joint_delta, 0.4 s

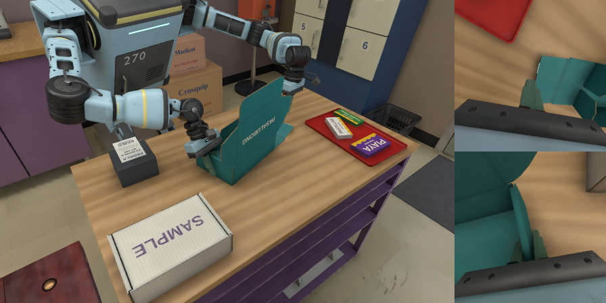R joints 107 30 -100 94 51 -65 75, 606 -129 24, 47 2 -88, 2 -100 -1, 14. L joints 95 40 -66 76 76 -90 32, 600 286 66, 1 -12 -99, 1 -99 12, 0. Torso joints 387. Base. Camera 1073 -582 624, -53 57 -63, 74 67 0

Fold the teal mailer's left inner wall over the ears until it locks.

R496499498498493503503500 L461481493472474545490500 B500500500
